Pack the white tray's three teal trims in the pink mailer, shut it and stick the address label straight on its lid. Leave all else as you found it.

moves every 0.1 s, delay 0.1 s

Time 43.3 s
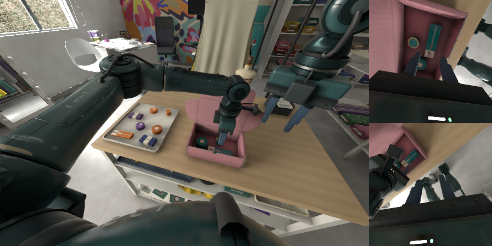C542 R558558312500600499567499425040e612512262 L532592334502600500472501404047e455528326 E516542

R515510537501532500500 L459456518498500497500
R515511537500532500500 L459459520498500497500
R515511538500532500500 L462465529499500497500
R515510538501531500500e487502515 L466472539499500496500
R515510537501531500500e485502516 L473482548498500495500
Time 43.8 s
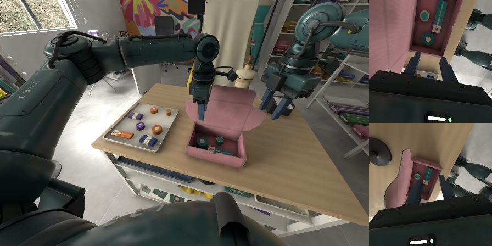C542 R565563330500600499519499402040e608514268 L513573344508600498472501404047e437523325 E516542

R513510534501529500500e485503516 L479492552499500495500
R510508527500523500500 L485498544499500497500
R507505518500515500500 L490500531500500498500
R504502509501508500500 L496500515
L499500505
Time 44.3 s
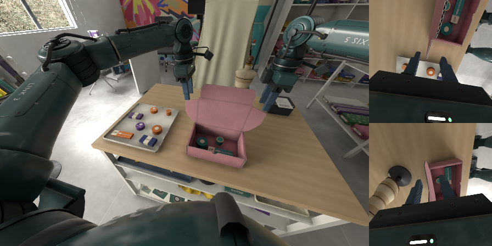C542 R572567345500600499474499403040e600516275 L502568366515599495472500404047e434525325 E516542

hold
hold
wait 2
L501500500
hold
L501500500
